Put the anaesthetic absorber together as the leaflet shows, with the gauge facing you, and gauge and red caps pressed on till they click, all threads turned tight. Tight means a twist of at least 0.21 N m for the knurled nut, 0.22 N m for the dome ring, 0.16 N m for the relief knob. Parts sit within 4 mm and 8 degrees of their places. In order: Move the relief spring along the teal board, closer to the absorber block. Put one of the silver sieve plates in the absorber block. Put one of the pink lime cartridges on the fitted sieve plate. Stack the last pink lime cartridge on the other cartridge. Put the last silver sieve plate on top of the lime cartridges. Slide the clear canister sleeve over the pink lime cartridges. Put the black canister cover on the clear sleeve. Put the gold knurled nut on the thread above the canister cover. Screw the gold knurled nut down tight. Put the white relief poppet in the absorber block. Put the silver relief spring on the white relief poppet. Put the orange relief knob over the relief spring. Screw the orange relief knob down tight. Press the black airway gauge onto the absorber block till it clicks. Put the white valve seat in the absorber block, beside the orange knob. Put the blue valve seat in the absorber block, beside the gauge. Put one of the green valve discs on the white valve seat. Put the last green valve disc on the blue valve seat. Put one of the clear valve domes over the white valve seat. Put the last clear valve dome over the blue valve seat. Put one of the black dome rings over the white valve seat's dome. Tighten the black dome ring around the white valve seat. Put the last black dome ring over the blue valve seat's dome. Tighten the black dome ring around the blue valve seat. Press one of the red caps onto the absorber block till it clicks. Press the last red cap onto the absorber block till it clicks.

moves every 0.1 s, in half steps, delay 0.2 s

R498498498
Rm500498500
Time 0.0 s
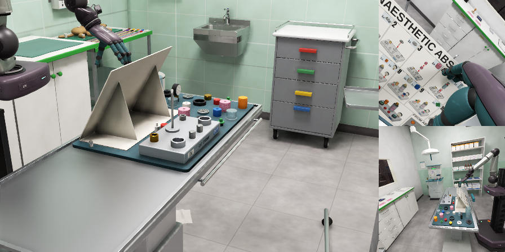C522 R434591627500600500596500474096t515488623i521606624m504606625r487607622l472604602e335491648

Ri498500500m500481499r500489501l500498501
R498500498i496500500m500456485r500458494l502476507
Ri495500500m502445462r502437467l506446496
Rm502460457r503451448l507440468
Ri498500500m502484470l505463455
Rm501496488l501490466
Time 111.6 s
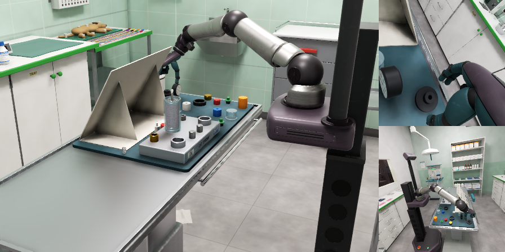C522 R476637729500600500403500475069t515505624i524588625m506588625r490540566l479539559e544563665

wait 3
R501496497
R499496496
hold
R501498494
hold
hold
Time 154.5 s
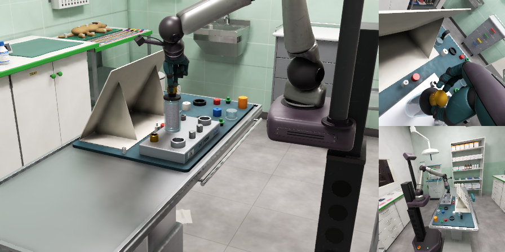C522 R486604601500600500489500599033t513522624i523570625m505569625r490543556l478542551e572509578

R504500499501382502500
R503498501501390502500
R503498501501400502500
R502496503501418502500
R502496503499446503500
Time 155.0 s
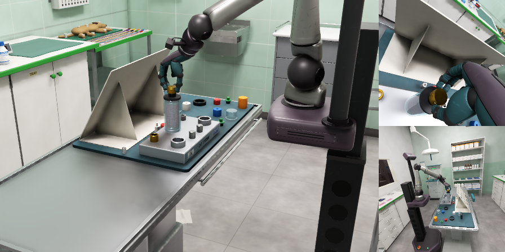C522 R487604600501600500414501552031t514524623i523569625m505570625r490543556l478542551e585504593

hold
Rt499500500
hold
hold
R501500502500502500500t502498501m501499501r500498505l501498504
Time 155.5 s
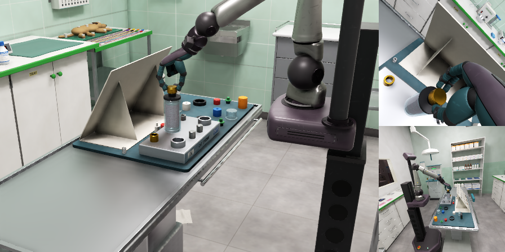C522 R487604601500600500405500530031t513524623i523569625m505570625r490543556l478542551e588504596

R501500502500504500500i500497501m501497501r501497510l501497509
R501500502500508500500
R503498501500514500500t501505500i500499500m500498499l500500504
R503500501500540500500t501517496i500494498m500493497r500501499l500501499
R503498501500566500500t500502500i500498500m500499500r500500501l500501500
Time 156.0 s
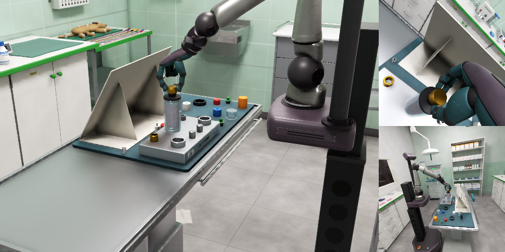C522 R487604601500600500407500536028t515524624i523567625m506567625r491540566l479539560e587504595

R501498502501590502500t501509498i500494499m500494499r500500499l500500499
R499498503501610502500t503517496i499490498m500490497r500500497l500500497
R501498504503626501500t503519495i498490497l501500497
R501498502502636499500t503518496r500500497
R501498502502638499500t503514497i499494499m499493498r500500497l501501498
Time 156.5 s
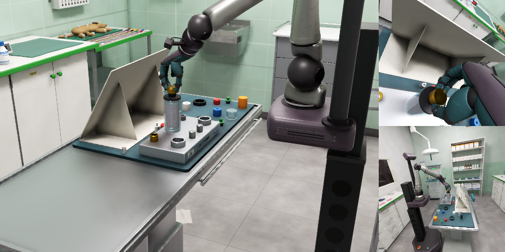C522 R486604601500600500445500584024t514525624i524564625m507564625r491540562l479540556e579506586

R503498501500638500500t503511498i500495499m499495498l500500498
R503500501500638500500t503508498i500497499m500496498r499500497l500500498
R501500502500638500500t503506499i499498499m500497499l500500498
R501500502499638498500t503505499m500498499r500501499
R501500502499638498500t503504500r500502500l500501500
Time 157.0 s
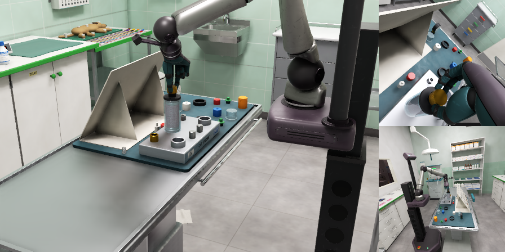C522 R487604601500600501550500587026t514524624i524565625m506565625r490540558l479540553e559516571

R501500502497638499500r500501501l500500501
R501500502497638499500t503506499
R501498502497626499500t502505499r500500501
R501498502497586499500
Rm500496499r500500501l501500501
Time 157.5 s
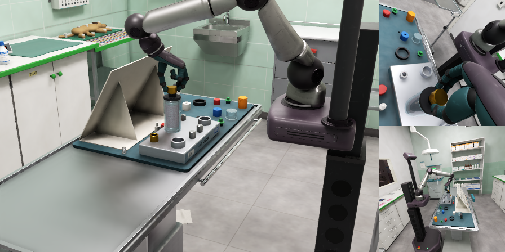C522 R487604601500600501599500516026t515525624i524565625m506566625r490541559l478540554e541528572

Rt502505499m500495499
Rt502506499r500500499l501500500
Rl500500499
Rt501505499m500496499
Rt500502500i500498500m500498500r500500501
